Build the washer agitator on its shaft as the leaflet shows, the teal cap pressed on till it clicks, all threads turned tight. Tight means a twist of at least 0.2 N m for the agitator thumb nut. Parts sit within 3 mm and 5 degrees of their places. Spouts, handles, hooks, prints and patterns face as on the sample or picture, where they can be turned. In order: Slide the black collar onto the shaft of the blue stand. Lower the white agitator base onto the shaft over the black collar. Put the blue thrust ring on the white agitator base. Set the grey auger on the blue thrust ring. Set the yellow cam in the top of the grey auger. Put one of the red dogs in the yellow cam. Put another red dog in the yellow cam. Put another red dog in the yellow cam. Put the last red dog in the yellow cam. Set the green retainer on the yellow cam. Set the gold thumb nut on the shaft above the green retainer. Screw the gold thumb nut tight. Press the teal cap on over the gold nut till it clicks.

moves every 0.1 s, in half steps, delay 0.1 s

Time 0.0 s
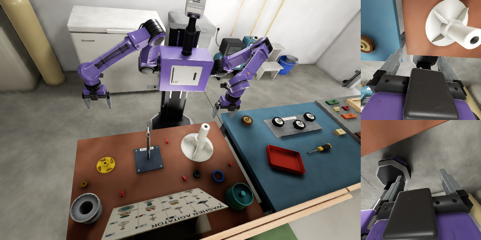C549 R422673404500600500401500485094e487584445 L587659396500600500401500485094e630591466

hold
R500496500 L500496500
R500484500e500484500 L500484500e500484500
R500466500e500466500 L500466500e500466500
R500448500e500450500 L500448500e500450500
R500434502e500442504 L500434500e498440502
R500430500e502440504 L500430500e498440502
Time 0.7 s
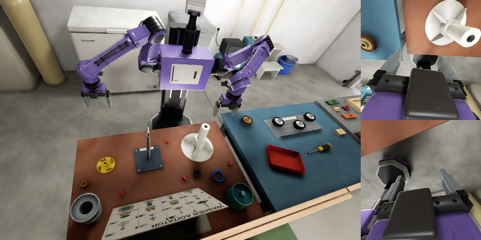C549 R422669404500600500401500485094e487580446 L587654396500600500401500485094e630587466

R500434500e500440504 L500434500e498440502
R500438500e500442502 L500438500e500442502
R500444500e500442500 L500444500e500442500
R500442500e500442500 L500442500e500442500
R500444500e500442498 L500444500e500442500
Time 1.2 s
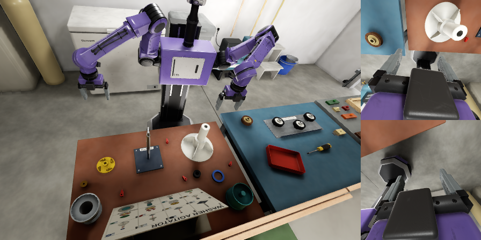C549 R422656404500600500401500485094e488568446 L587642396500600500401500485094e630575467

R500446500e500442498 L500446502e500442500
R500454500e497444494 L500454502e502444498
R500470500e497458494 L500470500e504460498
L500484500
hold
